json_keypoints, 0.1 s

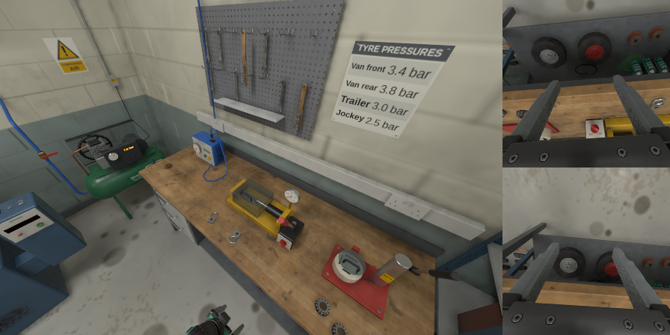R 336 7 982, 0 0 -100, 0 100 0, 80. L 330 201 984, 48 0 -88, 0 100 0, 80. Base. Camera 266 54 1849, 59 48 -64, 63 -77 0
{"right": {"points": [336.4, 6.5, 1102.2, 336.5, -43.5, 982.2, 336.5, 56.5, 982.2]}, "left": {"points": [272.4, 200.6, 1089.5, 330.0, 250.6, 984.3, 329.9, 150.6, 984.2]}, "base": [0.0, 0.0, 0.000]}

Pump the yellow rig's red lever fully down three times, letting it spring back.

{"right": {"points": [336.1, 5.5, 1102.1, 336.1, -44.5, 982.0, 336.1, 55.5, 982.1]}, "left": {"points": [272.0, 199.6, 1089.3, 329.5, 249.6, 984.0, 329.5, 149.6, 984.0]}, "base": [-0.1, 19.7, 0.000]}
